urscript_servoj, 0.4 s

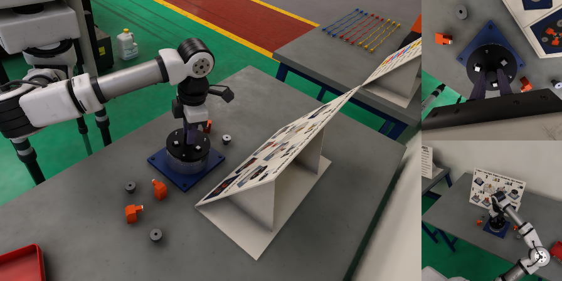R joints 36 110 -73 98 -68 103 3, 694 140 952, 0 0 -100, 90 -44 0, 25. Torso joints 466. Base. Camera 1065 -232 1467, -44 55 -71, 70 70 12
servoj([0.6232, 1.9173, -1.2669, 1.7045, -1.1806, 1.8062, 0.0608])
rq_move(198)
set_torso([0.466])
set_base([0.000, 0.000, 0.0000])

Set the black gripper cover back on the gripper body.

servoj([0.6262, 1.9072, -1.2762, 1.7171, -1.1896, 1.7948, 0.0643])
rq_move(163)
set_base([0.000, 0.000, 0.0001])
